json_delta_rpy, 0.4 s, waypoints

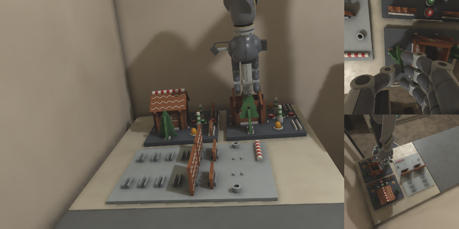R 496 -207 165, -1 -16 -99, -12 -98 16, 2, tips 0 -12 176, 30 7 177, 0 13 179, -30 6 176. Base. Camera 650 856 446, 9 -95 -30, -99 -5 -13

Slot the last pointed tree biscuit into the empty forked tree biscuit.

{"arm": {"position": {"x": 0.1, "y": -0.1, "z": -9.5}, "grip": 0.00, "thumb": {"thumb_x": 0.0, "thumb_y": 5.2, "thumb_z": -2.1}, "index": {"index_x": 0.0, "index_y": -0.1, "index_z": 0.0}, "middle": {"middle_x": 0.0, "middle_y": -9.8, "middle_z": -3.8}, "ring": {"ring_x": 0.0, "ring_y": 0.4, "ring_z": 0.6}}}
